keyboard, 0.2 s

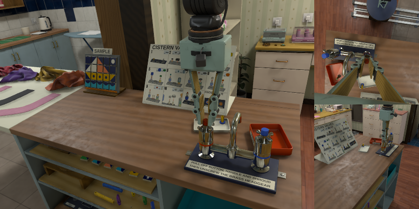R 113 377 622, 0 100 0, -89 0 46, 18. Camera 1399, -5 46 89, 99 10 0

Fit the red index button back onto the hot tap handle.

> r8 x9
